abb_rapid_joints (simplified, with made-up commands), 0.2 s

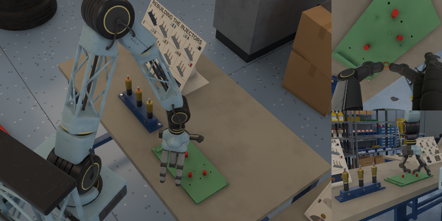R joints -7 24 -30 141 27 22 108, 425 -141 59, -5 -2 -100, -91 -42 5, 12, tips 0 -20 158, 30 106 171, 0 16 160, -30 100 174. Torso joints 523. Camera -392 -682 1434, 54 39 -74, 58 -81 0
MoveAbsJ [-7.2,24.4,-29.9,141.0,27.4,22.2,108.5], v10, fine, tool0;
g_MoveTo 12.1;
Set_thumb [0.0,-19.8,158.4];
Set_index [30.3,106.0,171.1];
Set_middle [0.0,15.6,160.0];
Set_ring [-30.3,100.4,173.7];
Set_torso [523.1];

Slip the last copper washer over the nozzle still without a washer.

MoveAbsJ [-13.7,20.9,-29.7,139.3,19.4,26.1,119.7], v300, fine, tool0;
g_MoveTo 0.0;
Set_thumb [0.0,-14.8,155.4];
Set_index [30.3,101.6,173.8];
Set_middle [0.0,8.2,156.1];
Set_ring [-30.3,95.4,175.7];
